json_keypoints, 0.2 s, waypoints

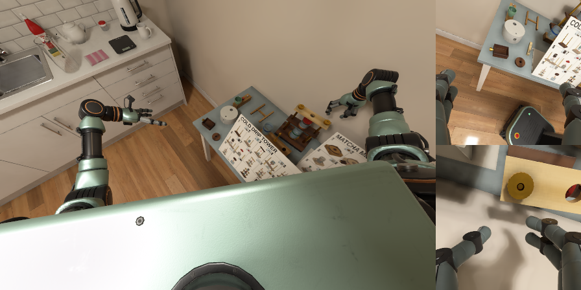R 476 -689 282, 10 -13 -99, 65 76 -3, 43, tips 0 -31 146, 12 30 147, -12 29 146. L 574 216 315, 26 -70 -67, -75 -58 31, 126, tips 0 75 145, 12 -74 147, -12 -74 147. Base. Camera 114 -11 890, 42 -7 -90, -16 -99 0
{"right": {"points": [464.0, -673.5, 400.9, 455.3, -712.9, 283.5, 496.3, -664.8, 281.3], "thumb": [0.0, -30.8, 145.5], "index": [11.5, 29.6, 146.9], "middle": [-11.5, 29.3, 146.3]}, "left": {"points": [542.7, 299.6, 394.7, 518.9, 173.7, 337.2, 629.1, 258.2, 292.0], "thumb": [0.0, 75.1, 145.4], "index": [11.5, -74.1, 146.5], "middle": [-11.5, -74.1, 146.5]}, "base": [0.0, 0.0, 0.000]}

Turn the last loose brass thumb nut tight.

{"right": {"points": [458.8, -666.1, 407.1, 448.9, -702.4, 288.8, 486.6, -651.3, 287.0], "thumb": [0.0, -31.1, 145.5], "index": [11.5, 29.9, 146.8], "middle": [-11.5, 29.5, 146.2]}, "left": {"points": [543.1, 299.5, 394.6, 519.2, 173.5, 337.1, 629.4, 258.1, 291.7]}, "base": [-0.1, 0.0, 0.000]}
